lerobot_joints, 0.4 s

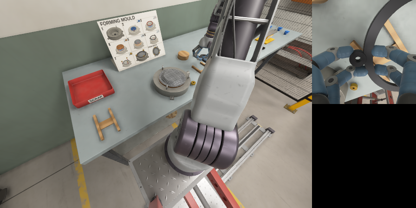R joints 52 42 83 5 60 73, 686 -481 65, 0 11 -99, -62 -78 -9, 26, tips 19 -23 129, 18 19 130, -18 24 129, -18 -1 126. Torso joints 380. Base. Camera 284 151 490, 48 -31 -82, -54 -84 0
{"j1.pos": 52.3, "j2.pos": 41.8, "j3.pos": 83.4, "j4.pos": 4.5, "j5.pos": 59.9, "j6.pos": 73.5, "grip.pos": 21, "thumb_x.pos": 18.6, "thumb_y.pos": -23.3, "thumb_z.pos": 129.5, "index_x.pos": 18.4, "index_y.pos": 18.7, "index_z.pos": 130.3, "middle_x.pos": -18.4, "middle_y.pos": 24.4, "middle_z.pos": 129.2, "ring_x.pos": -18.4, "ring_y.pos": -0.8, "ring_z.pos": 125.7, "t1.pos": 380.0, "forward.pos": 0.0, "left.pos": 0.0, "turn_left.pos": 0.0}

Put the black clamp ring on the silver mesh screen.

{"j1.pos": 51.9, "j2.pos": 39.1, "j3.pos": 85.4, "j4.pos": 4.3, "j5.pos": 60.3, "j6.pos": 56.1, "grip.pos": 9, "thumb_x.pos": 18.5, "thumb_y.pos": -7.4, "thumb_z.pos": 122.3, "index_x.pos": 18.4, "index_y.pos": -3.6, "index_z.pos": 115.5, "middle_x.pos": -18.4, "middle_y.pos": 2.9, "middle_z.pos": 118.3, "ring_x.pos": -18.4, "ring_y.pos": 11.2, "ring_z.pos": 117.8, "t1.pos": 380.1, "forward.pos": 0.0, "left.pos": 0.0, "turn_left.pos": 0.0}
